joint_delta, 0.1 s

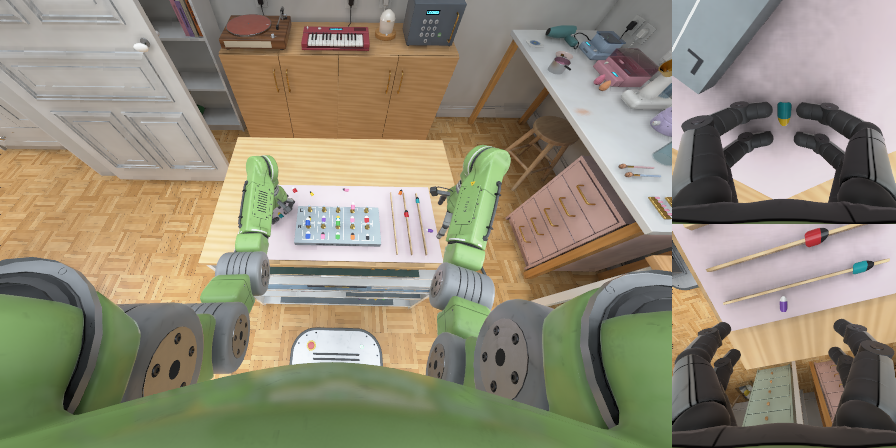R joints 19 -3 54 57 125 138 120, 501 -351 104, -1 -3 -100, 98 -21 0, 115, tips 18 -67 146, 18 64 147, -18 64 147, -18 -64 147. L joints 3 13 26 56 141 115 95, 566 228 7, 2 2 -100, -72 69 0, 23, tips 19 19 130, 18 -19 130, -18 -19 131, -18 19 131. Torso joints 773. Base. Camera 99 1 782, 48 1 -87, 2 -100 0

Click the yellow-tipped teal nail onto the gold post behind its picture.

R499502499499500500501491t500506500i500497500m500497500r500504499 L501502496498503494503491t500494500i500504500m500505500r500495500 B500500500
